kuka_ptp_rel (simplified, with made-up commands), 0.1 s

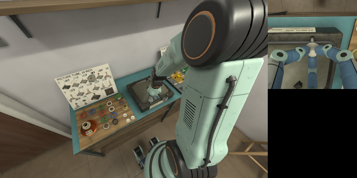R joints 21 10 129 6 32 -86, 316 -125 156, 0 0 -100, 50 87 0, 11, tips 0 -14 146, 12 7 146, -11 7 146. Torso joints 236. Base. Camera 42 175 739, 56 -29 -77, -46 -89 0

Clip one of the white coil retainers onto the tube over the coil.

PTP_REL {A1 -0.09, A2 1.28, A3 0.20, A4 0.25, A5 -1.46, A6 -0.21}
GRIP(0.0)
SET_middle({middle_x 0.9, middle_y -0.9, middle_z 0.1})
